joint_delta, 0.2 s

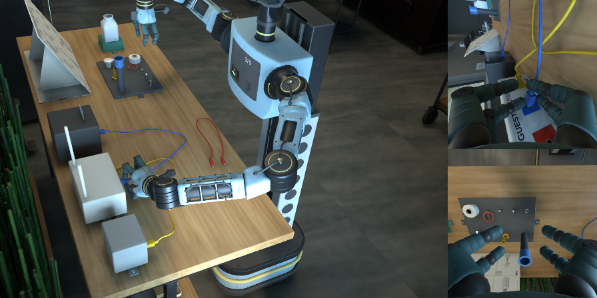R joints 106 89 -76 122 107 -114 -54, 336 -370 1040, 0 0 -100, 0 100 0, 54, tips 19 -35 118, 19 35 118, -19 35 118, -19 -36 118. L joints 63 55 -74 78 144 -54 -86, 568 162 895, 21 -90 -39, -6 39 -92, 9, tips 19 13 109, 19 -13 110, -19 -2 117, -19 30 126. Torso joints 625. Base. Camera 815 1183 1863, -37 -68 -64, -90 43 7

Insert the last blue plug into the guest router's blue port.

R500501500501500500500501t500500500i500500500m500500500r500500500 L553529466552413515571517t500509499i500491499m500477488r500492483 B500500500
